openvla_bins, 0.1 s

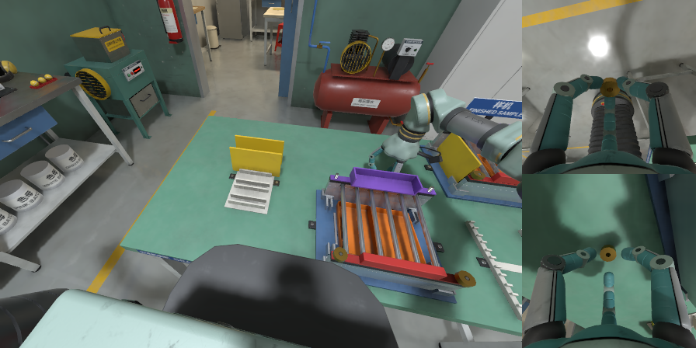R 420 -8 659, 0 66 75, -95 24 -22, 43, tips 0 -30 146, 25 14 146, -25 14 147. L -796 204 456, 0 66 75, -16 -74 65, 22, tips 0 21 146, 17 -8 145, -16 -7 145. Base. Camera 1335, 0 -66 -75

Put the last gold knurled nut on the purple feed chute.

128 128 128 128 128 128 77 128 128 128 128 128 128 128 128 128 128 128 128 128 128 128 14 128 128 128 128 128 128 128 128 128 128 128 128
